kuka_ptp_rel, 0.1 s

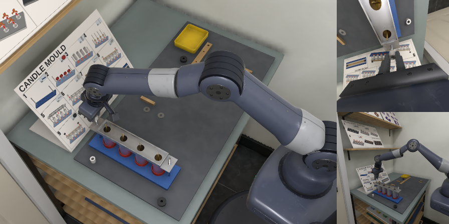R joints -24 61 43 -5 61 19, 687 264 165, 26 3 -97, -12 99 0, 17. Torso joints 588. Base. Camera 102 642 1166, 34 -44 -83, -79 -62 1

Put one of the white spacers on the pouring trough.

PTP_REL {A1 0.05, A2 0.51, A3 0.35, A4 -0.03, A5 -0.87, A6 0.04}
GRIP(11.1)
